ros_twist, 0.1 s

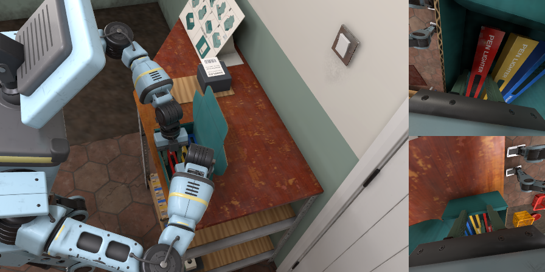R 511 -116 86, 0 27 -96, -100 -1 0, 45. L 486 9 22, -1 -25 -97, 100 -1 0, 38. Base. Camera 286 -687 1120, 25 56 -79, 94 -32 8

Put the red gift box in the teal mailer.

right_twist: {linear: {x: 0.000, y: 0.000, z: 0.000}, angular: {x: 0.00, y: 0.00, z: 0.00}}
right_gripper: {position: 0.045}
left_twist: {linear: {x: 0.000, y: 0.000, z: 0.000}, angular: {x: 0.00, y: 0.00, z: 0.00}}
left_gripper: {position: 0.044}
cmd_vel: {linear: {x: 0.000, y: 0.000}, angular: {z: 0.00}}
